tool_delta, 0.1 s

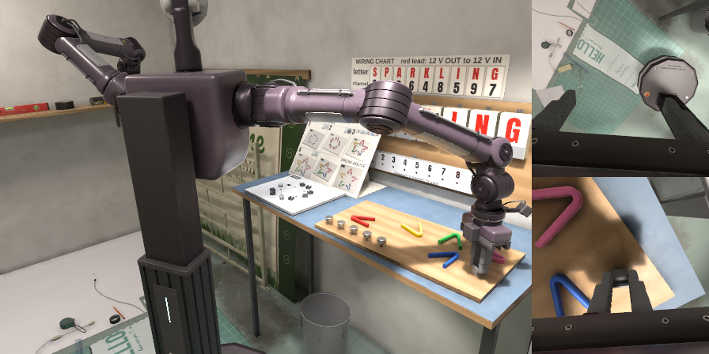R 496 527 756, 0 100 -1, 12 -1 -99, 19. L -530 240 1438, 0 100 0, 92 0 -40, 110. Base. Camera 571, -2 33 94, 100 5 0

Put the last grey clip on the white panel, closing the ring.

R495492476501500498481 L500500500500500500500 B500500500
